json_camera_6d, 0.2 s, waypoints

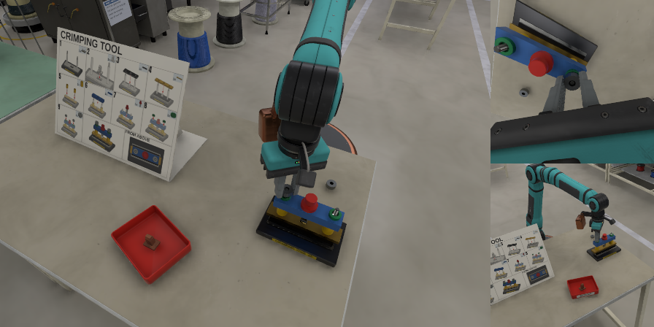R 85 53 562, -3 69 73, -97 16 -19, 23. Base. Camera 564, 3 -69 -73
{"arm": {"position": [0.085, 0.053, 0.562], "rotation": [0.247, 0.709, -0.661, -0.969, 0.162, -0.189], "gripper": 0.023}, "base": [0.000, 0.000, 0.000]}

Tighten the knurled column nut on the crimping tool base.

{"arm": {"position": [0.084, 0.053, 0.562], "rotation": [0.247, 0.709, -0.661, -0.969, 0.160, -0.190], "gripper": 0.036}, "base": [0.000, 0.000, 0.000]}
